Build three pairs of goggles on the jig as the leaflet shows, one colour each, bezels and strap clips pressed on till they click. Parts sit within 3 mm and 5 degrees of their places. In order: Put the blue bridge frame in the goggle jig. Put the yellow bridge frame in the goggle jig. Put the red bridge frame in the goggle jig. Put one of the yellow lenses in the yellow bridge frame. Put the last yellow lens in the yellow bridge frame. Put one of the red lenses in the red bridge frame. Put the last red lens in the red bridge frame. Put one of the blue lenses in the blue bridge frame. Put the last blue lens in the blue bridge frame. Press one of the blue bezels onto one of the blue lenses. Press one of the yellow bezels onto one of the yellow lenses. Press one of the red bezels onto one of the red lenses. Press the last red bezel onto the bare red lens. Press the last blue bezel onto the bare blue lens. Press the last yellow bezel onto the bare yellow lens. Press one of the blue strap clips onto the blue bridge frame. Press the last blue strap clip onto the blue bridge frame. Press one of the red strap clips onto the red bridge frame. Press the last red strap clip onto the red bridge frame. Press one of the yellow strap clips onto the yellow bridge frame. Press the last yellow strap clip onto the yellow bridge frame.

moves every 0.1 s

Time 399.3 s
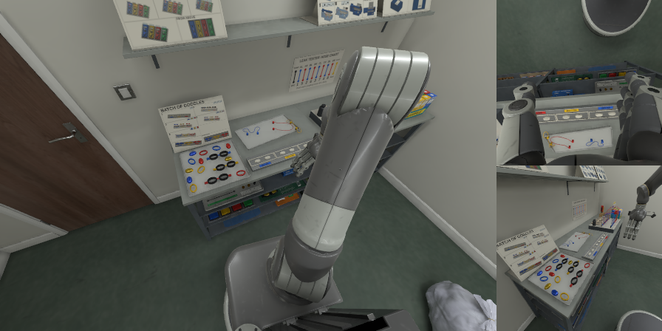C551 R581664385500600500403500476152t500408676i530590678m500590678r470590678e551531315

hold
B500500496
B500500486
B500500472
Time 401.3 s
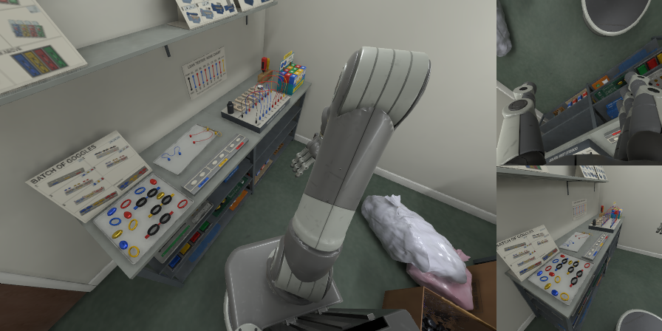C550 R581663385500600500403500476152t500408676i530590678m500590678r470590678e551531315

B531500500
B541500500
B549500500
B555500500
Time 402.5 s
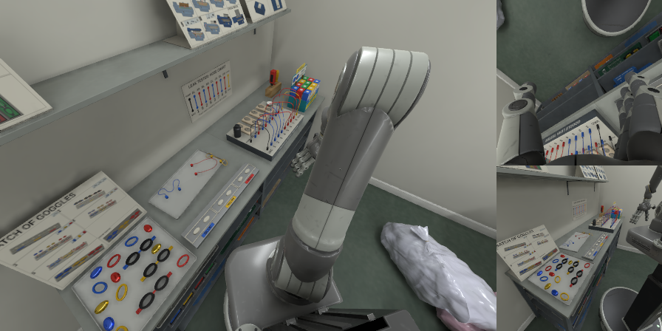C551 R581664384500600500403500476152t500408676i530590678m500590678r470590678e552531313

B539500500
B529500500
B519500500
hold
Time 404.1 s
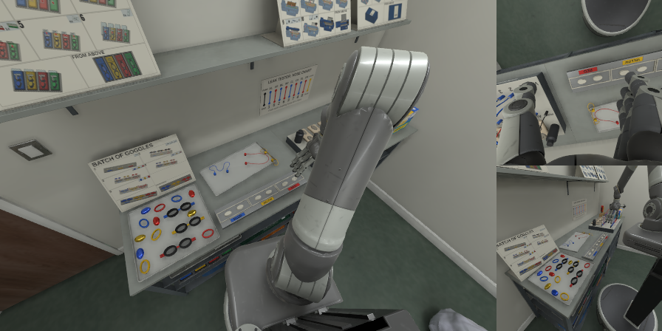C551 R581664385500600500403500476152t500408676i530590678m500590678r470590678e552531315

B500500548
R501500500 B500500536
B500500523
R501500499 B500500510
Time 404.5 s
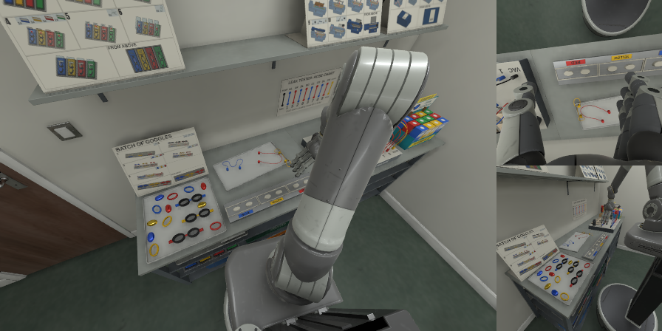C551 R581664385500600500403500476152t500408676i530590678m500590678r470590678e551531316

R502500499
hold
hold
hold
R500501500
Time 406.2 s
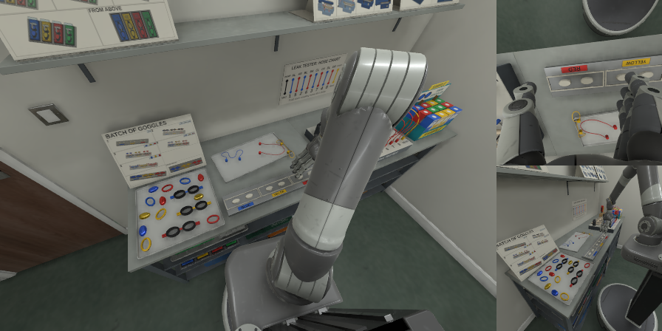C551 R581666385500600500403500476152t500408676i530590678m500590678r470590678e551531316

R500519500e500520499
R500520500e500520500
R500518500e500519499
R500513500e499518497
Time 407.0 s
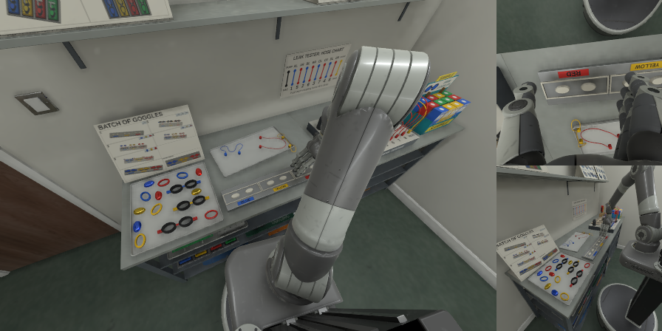C551 R581663385500600500403500476152t500408676i530590678m500590678r470590678e551531315

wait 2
Ri500504499r500504499
Ri500514494r500514494
Ri500522488r500522488
Ri500520488r500520488
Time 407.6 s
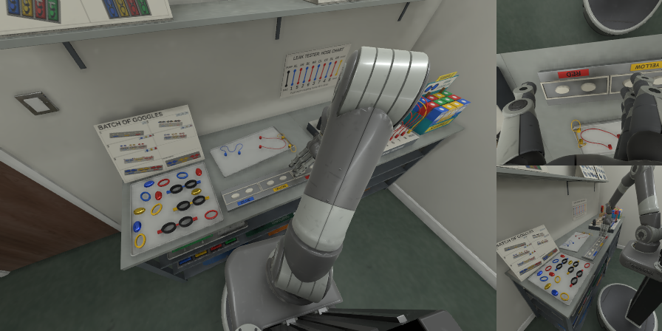C551 R581664385500600500403500476152t500408676i530603673m500590678r470603673e551531315

Ri500516489r500516489
Ri500514489r500514489
Ri500511491r500511491
hold
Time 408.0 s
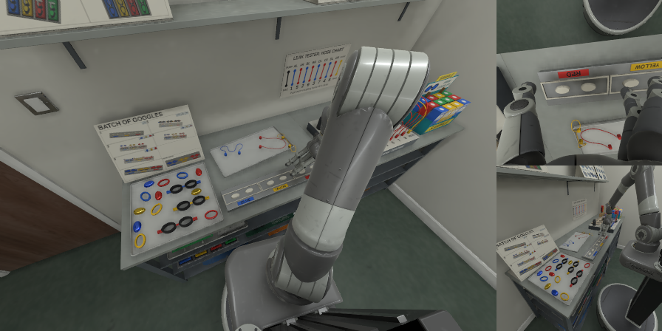C551 R581664385500600500403500476152t500407676i530622659m500590678r470622659e551531315

Rt500502500m500499500
R494501499t500510500m500490500
R485501498t500512500m500488500
R475501498500499500500t500511499m500489499
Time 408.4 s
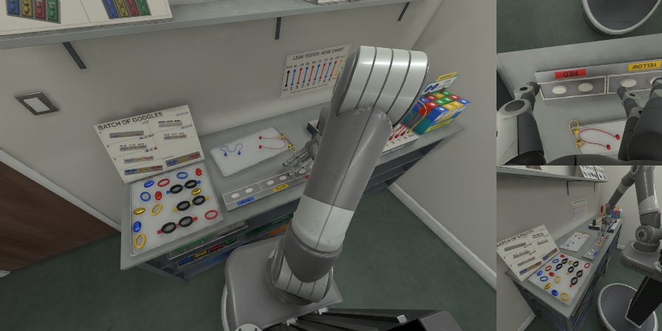C551 R578664384500600500403500476142t500416677i530625657m500581679r470625657e550530315

R469501497t500509499m500490499
R465501496500499501500t500507500m500489500
R463501496t500507500m500488500
R463502497499499501500t500507500m500488500
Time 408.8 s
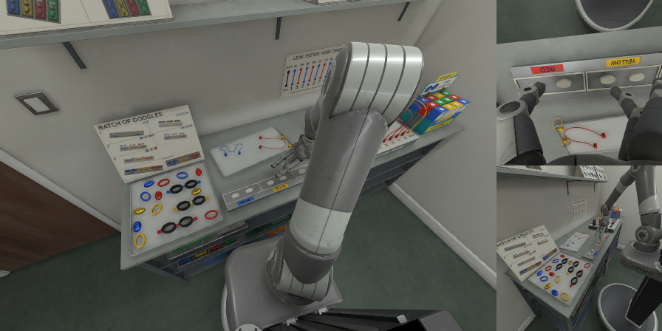C551 R563664383499600500403499474119t500425676i530625657m500568678r470625657e544528312

R463502496499499501500t500507500m500488500
R463502496500499501500t500507500m500488500
R463502496500499501500t500508500m500488500
R463501497500499501500t500509500m500488498
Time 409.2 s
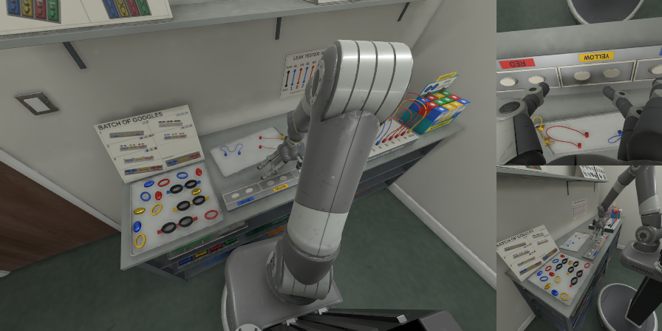C551 R546665381498600500404498473097t500433676i530625657m500553678r470625657e539527311

R463502496499499502500t500509499m500488492
R463502496499498502500t500510500m500488487
R463502496t500510500m500488485
R462502496500499501500t500510500m500489490
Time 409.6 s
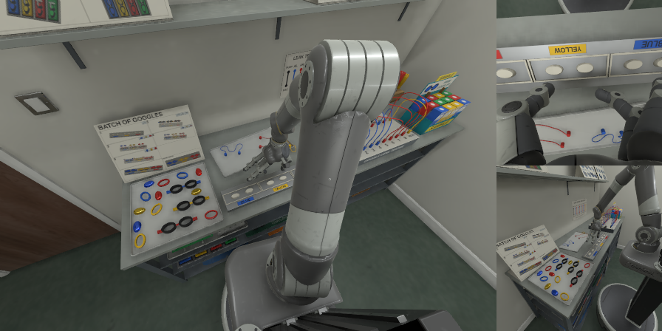C551 R530666379497600499404497471070t500443676i530625657m500537665r470625657e535527310

R463501496500499501500t500509498m500491495
R463501496500499501500t500511491m500498498
R463502496500499501500t500512486m500496499
R463502496500499501500t500512484
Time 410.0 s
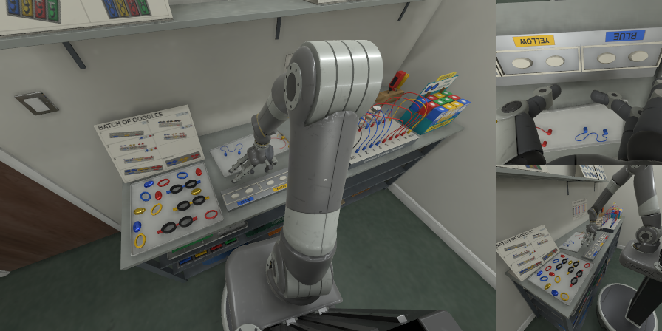C551 R513667377496600499405496470049t500457669i530625657m500530660r470625657e530527311

R463502497500498502500t500511489
R463502497t500509494m500499500
R463501496499499501500t500503501m500498499
R462501496t500500504i500496503m500490496r500496503
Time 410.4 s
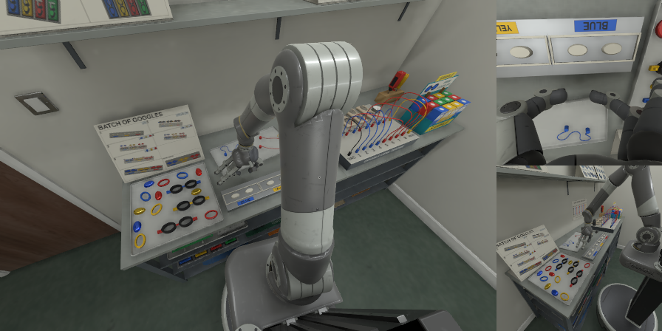C551 R496668375495600498405494468035t500468657i530625657m500527660r470625657e525528312

R463502496500499501500t500496502i500501500m500501500r500501500
R463502497t500503499i500501499m500503501r500501499
R463501496500499502500
R463502496500498502500m500502501
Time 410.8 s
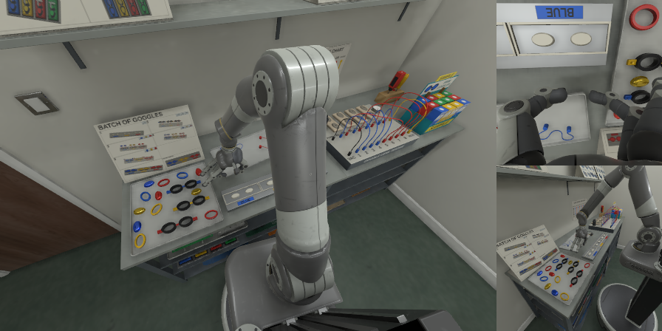C551 R479668374494600497406493467035t500468659i530624657m500527660r470624657e519530314

R464502497
R463502496500499501500e482506504
R463502496
R463501496500499501500
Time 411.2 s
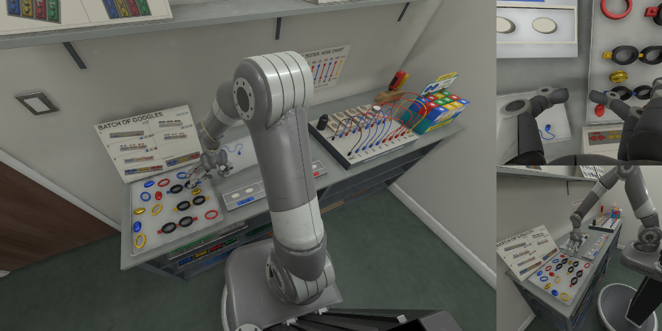C551 R462669372493600497407492465034t500470658i530625657m500527660r470625657e511533317

R463501496499498501500
R463502496
R463503496500499502500
R464503496
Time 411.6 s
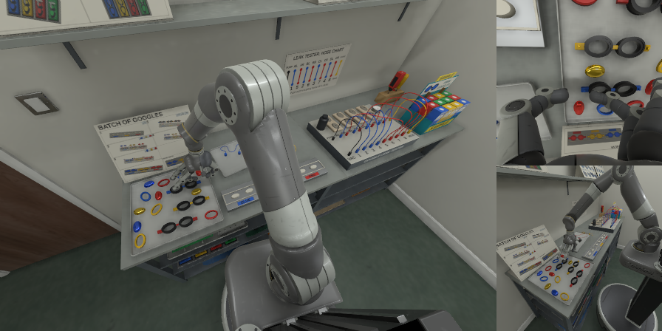C551 R446670370491600496407491463034t500470658i530625657m500527660r470625657e504537319

R464503497500499501500
R464504497500499501500
R465506496500499501500
R470507496500499502500
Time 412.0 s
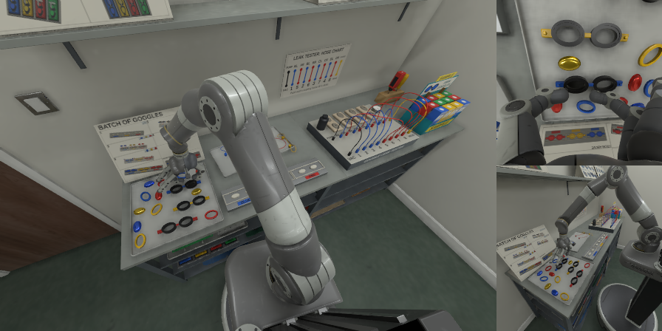C551 R430672368491599495408490462034t500470658i530625657m500527660r470625657e495543321

R476509497500499502500
R484510499500499501500
R492509500
R498507500
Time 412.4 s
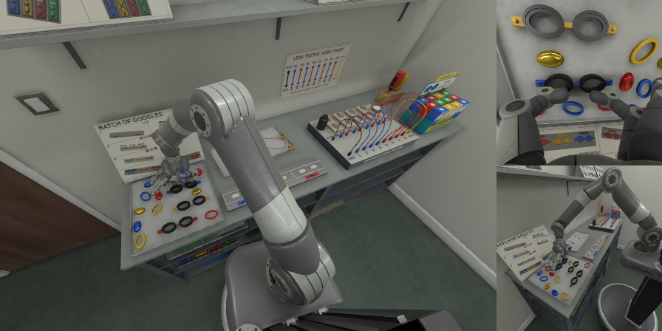C551 R422677367490599495409489461034t500470658i530625657m500527660r470625657e491547324

R500502500
hold
hold
R502506501500499500500
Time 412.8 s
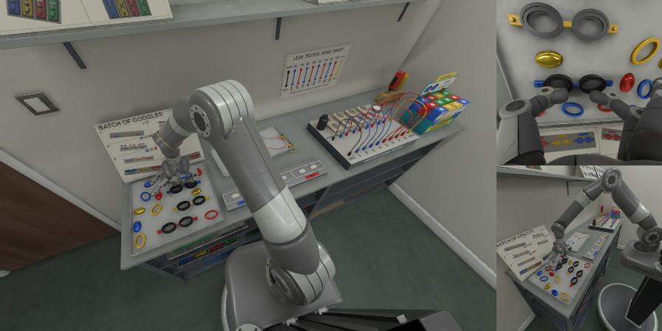C551 R422677367489599495409488461034t500470658i530625657m500527660r470625657e491547324

R503512501
R502513501
R501511500
R500508500
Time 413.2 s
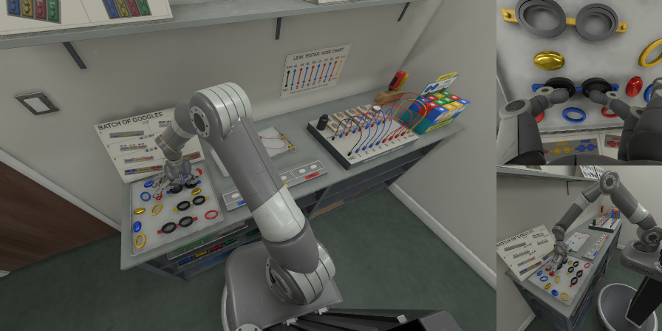C551 R423683368490599495409488460034t500470658i530625657m500527660r470625657e490550326

R500505500
R500503500
hold
hold
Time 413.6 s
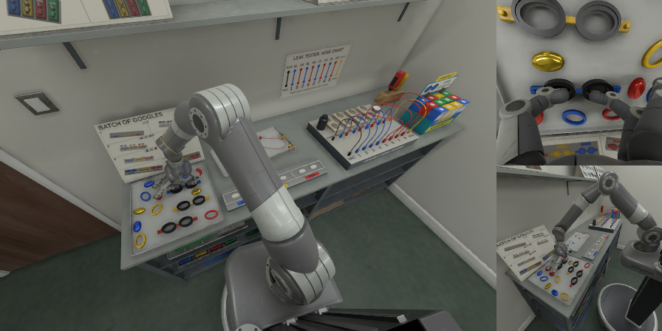C551 R422684368490599495409489460033t500471658i530625657m500527660r470625657e489550326

Rt500504500m500496500
Rm500495500
Rt500504500m500495500
Rt500498500m500495500
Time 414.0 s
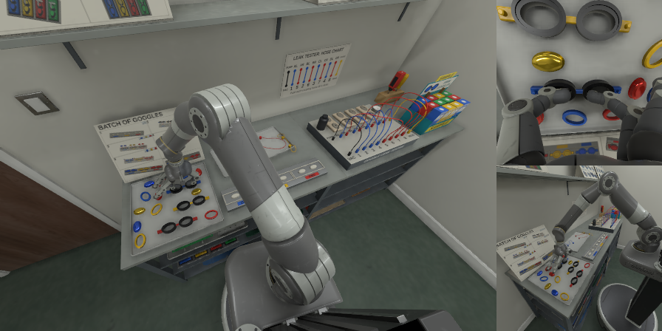C551 R422684368490599495409489460025t500474658i530625657m500523660r470625657e489550326

Rm500495500
Rm500495500
Rt500499500m500495500
Rm500495500
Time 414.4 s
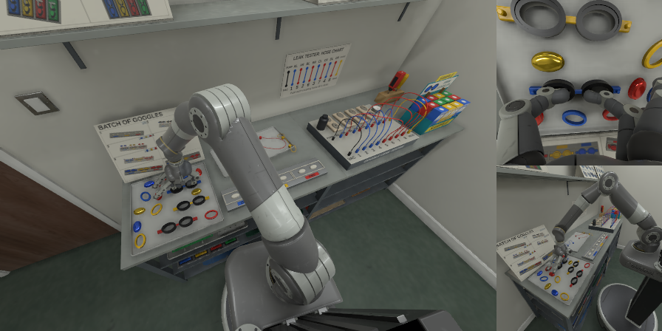C551 R422684368490599495409489460022t500471658i530625657m500517660r470625657e489550326

Rm500495500
Rt500503499m500499499
Rt500505498i500497503m500497497r500497503
Rt500507497i500493506m500494496r500493506
Ri500493506m500492496r500493506
R500497499t500506498i500492506r500492506
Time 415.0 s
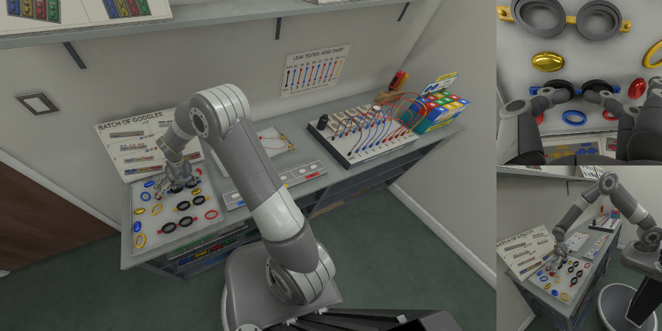C551 R422684368490599495409488460021t500472658i530619661m500517660r470619661e489550326

R500493500i500492506r500492506
R500489500i500492506r500492506
R500487500i500492505r500492505
R500486500i500492505r500492505
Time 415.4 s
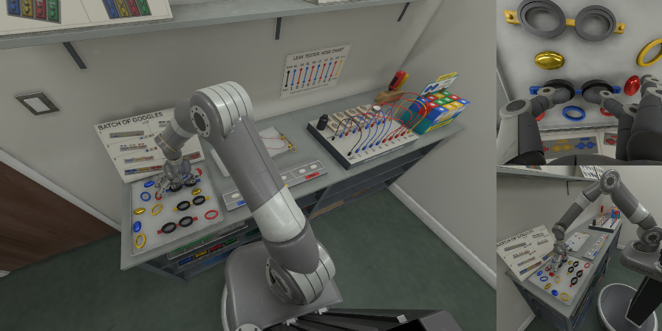C551 R422680368489599495409488460021t500472658i530610668m500517660r470610668e490548325

R500486500i500492505r500492505
R500492500i500492505r500492505
R501497500i500492504r500492504
hold
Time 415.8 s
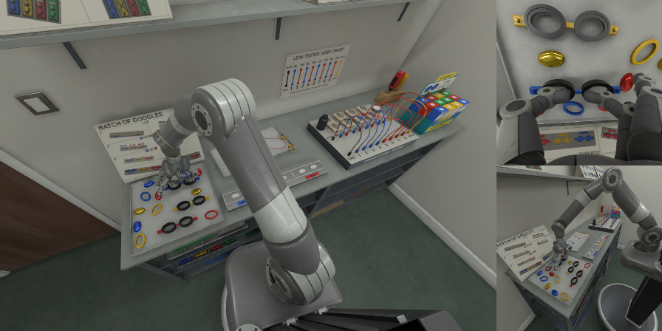C551 R422676368489599495409488460021t500472658i530600674m500517660r470600674e492546324

hold
R509493499i500496501r500496501
R520486497e513485490
R535487495e521480488
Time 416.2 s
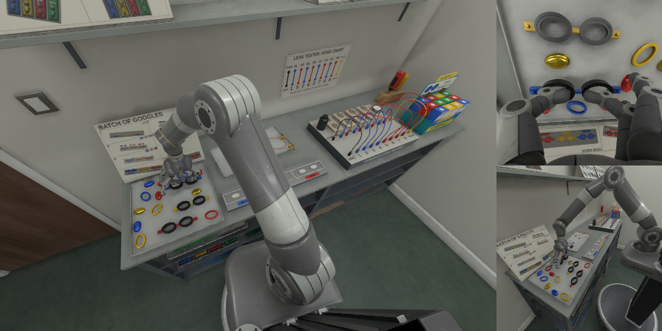C551 R427673367489599495409488460021t500473658i530595676m500517660r470595676e495543321

R546493492e527480489
R550497492e528481489
R550498492e527483488
R550499491e526485488
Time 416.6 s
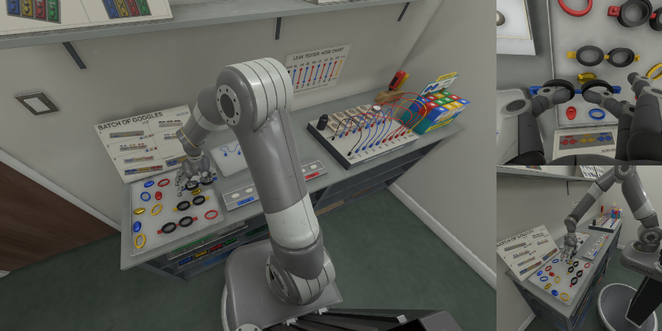C551 R448671364489599496409488460021t500473658i530594676m500517660r470594676e507534316

R551499491e525486488
R551500492e523487488
R550500492e522489488
R550501492e521490487
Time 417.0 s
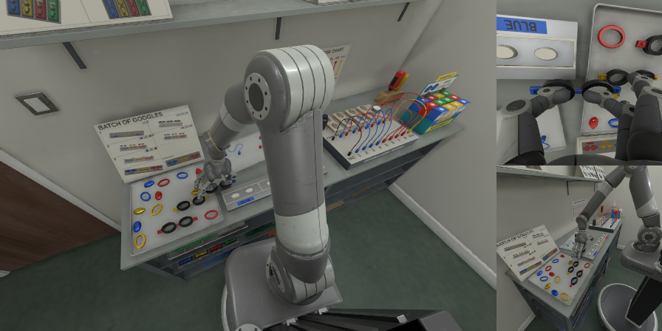C551 R471671360489599495409488460021t500473658i530594676m500517660r470594676e518528311

R550502492
R546504492
R540506493
R528508495
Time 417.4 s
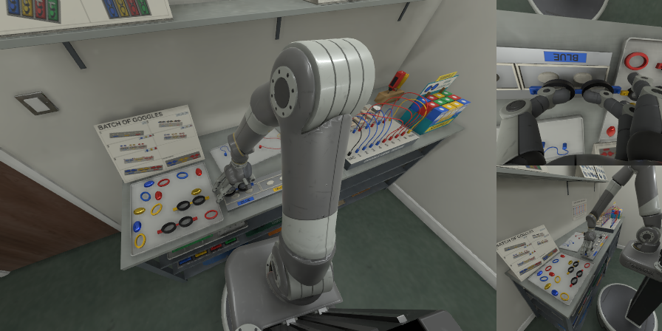C551 R492673357489599495409488460021t500473658i530594676m500517660r470594676e526525306

R516509498
R507506499
hold
hold
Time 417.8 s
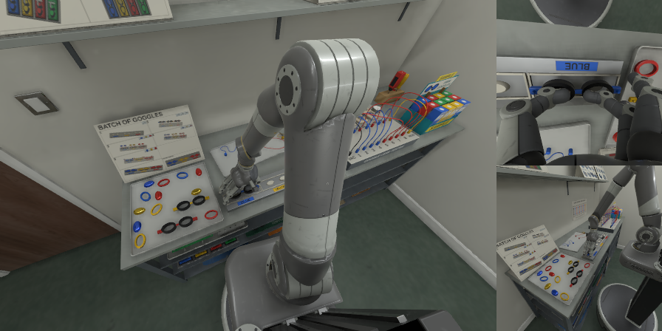C551 R496675356489599495409488460021t500473658i530594676m500517660r470594676e527526307

hold
R500504502500501500500
R500507502
R500507502
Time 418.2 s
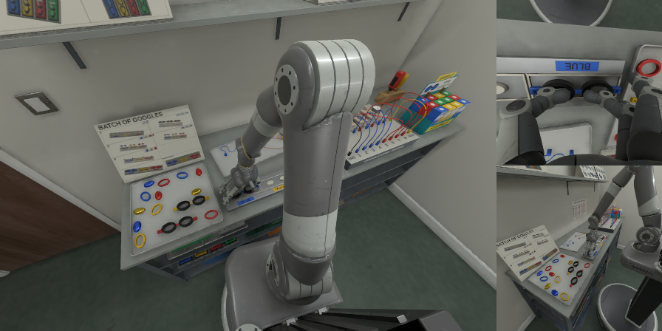C551 R496677356489599495409488461021t500473658i530594676m500517660r470594676e527527309

R500506500
R500505500
R500504500
R500503500
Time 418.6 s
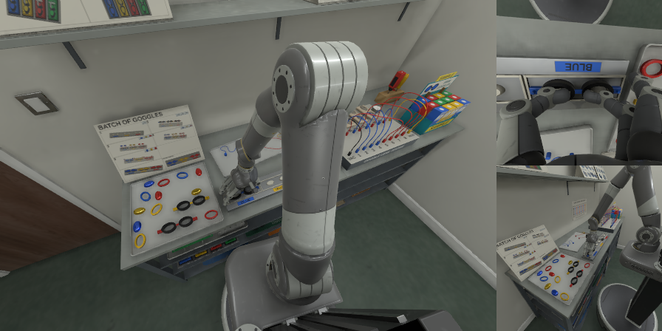C551 R496679357489599495409488461021t500473658i530594676m500517660r470594676e527528311

R500503500
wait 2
R500501500t500503499m500495498
Rt500500499m500499500
R500500500t500498500m500502500
Rt500497500m500503500
Rt500496500m500505500
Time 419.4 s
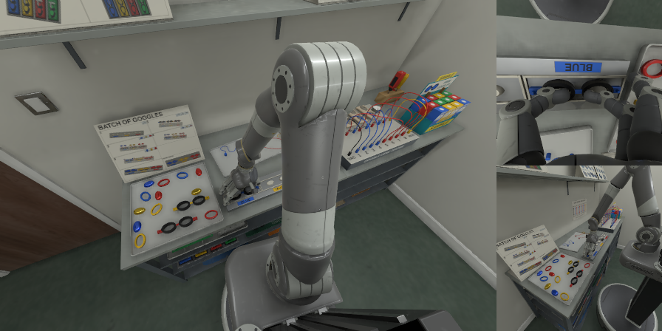C551 R496680357489599495409488461023t500471658i530594676m500518660r470594676e527528312

R499498499t500495501i500513494m500509500r500513494
R495488499i500520489r500520489
R488479498t500500499
R473481494t500502499i500515489r500515489
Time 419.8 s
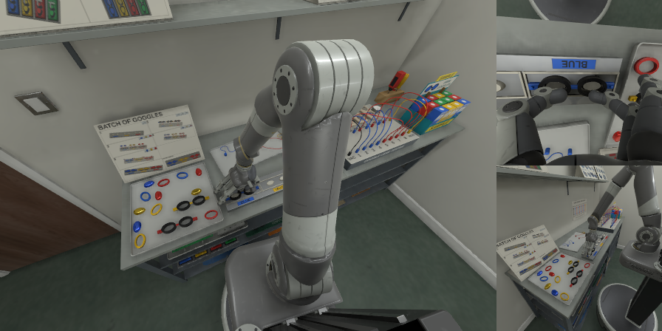C551 R493675356489599495409488461036t500468658i530610667m500527660r470610667e526526307

R457488492i500511492r500511492
R449494491t500502500i500508494r500508494
R449497490i500505496r500505496
R450499490i500504497r500504497
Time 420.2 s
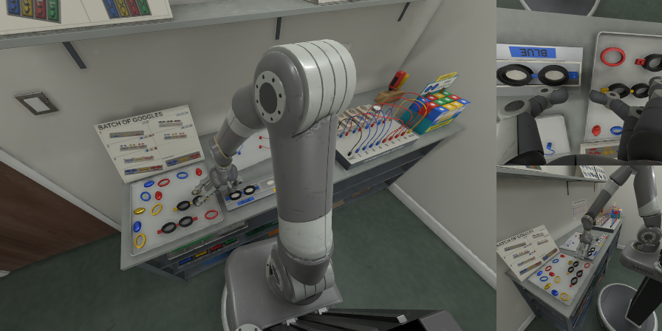C551 R473671352490599495409489461034t500470658i530621659m500527661r470621659e519526306

R449500491
R449501490
R450503490
R454506491
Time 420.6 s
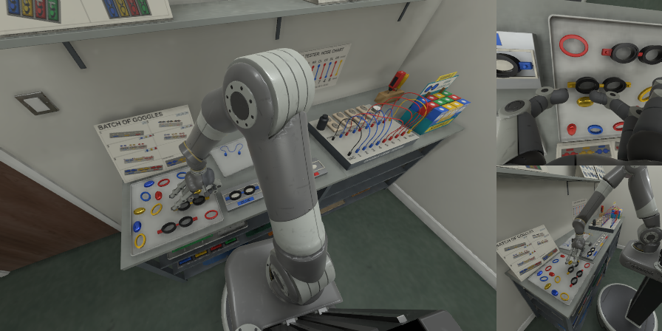C551 R450672348490599495409489461034t500470658i530625657m500527661r470625657e508530309

R460508492
R472511495e480510504
R486512498
R495508499
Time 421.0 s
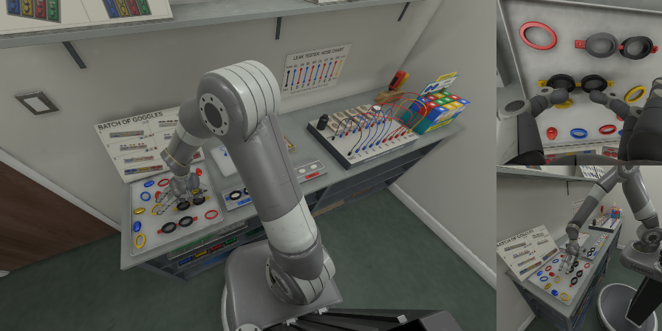C551 R437676345490599495409489461034t500470658i530624657m500527661r470624657e500535311

hold
hold
hold
R500506502
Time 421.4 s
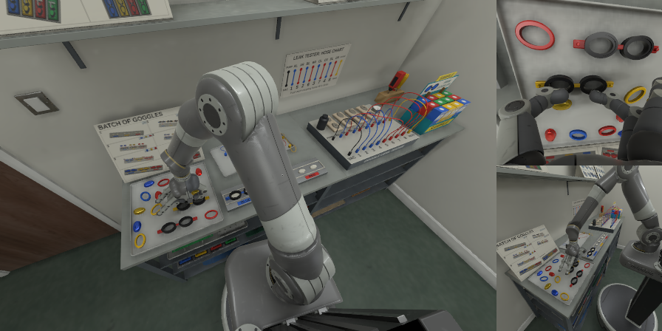C551 R437677345489599495409488461034t500470658i530624657m500527661r470624657e499535312

R500512502
R501513502
R501511500
R500508500
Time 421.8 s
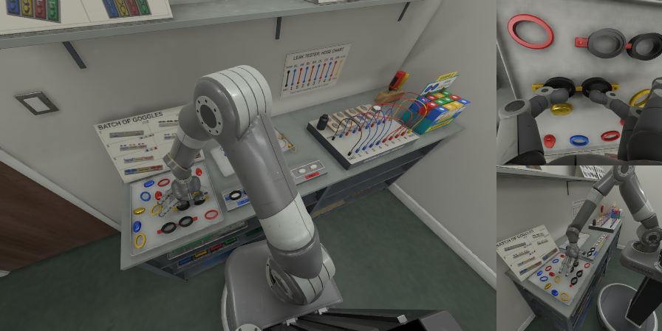C551 R437682345489599495409488461034t500470658i530624657m500527661r470624657e497537315

R500505500
R500503500
hold
hold
hold
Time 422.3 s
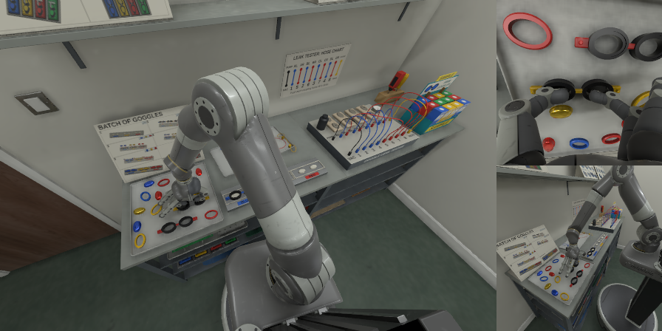C551 R437684345490599495409489461033t500470658i530624657m500527661r470624657e496538315

Rt500505500m500494499
hold
hold
Rt500499500m500495500
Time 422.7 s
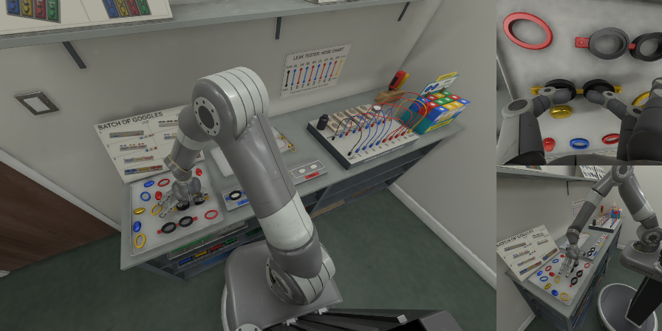C551 R437684345490599495409488461024t500474658i530624657m500522660r470624657e496538315

Rm500495500
hold
Rm500495500
Rt500499500m500495500
Rt500502500m500499500
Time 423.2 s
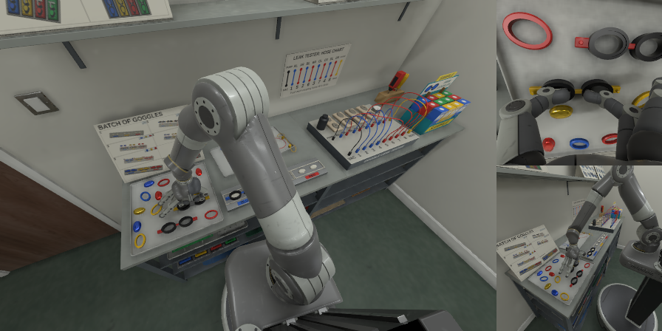C551 R437684345489599495409488461021t500472658i530624657m500516661r470624657e496538315

Rt500505499i500497503m500497498r500497503
Rt500507498i500493506m500495496r500493506
Ri500493506m500493495r500493506
R500499500i500492506r500492506
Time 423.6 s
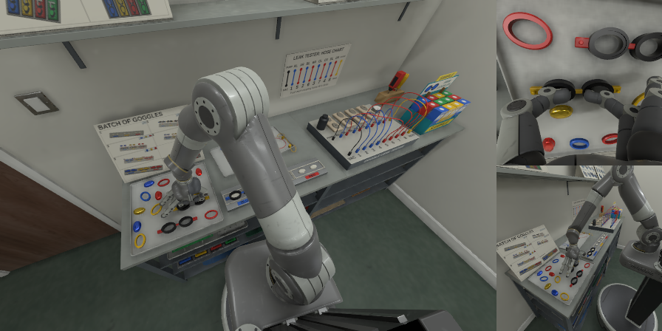C551 R437684345489599495409488461021t500473658i530618663m500518660r470618663e496538315

R500495500i500492506r500492506
R500491500i500492506r500492506
R501488500i500492505m500492496r500492505
R501487500i500492505r500492505
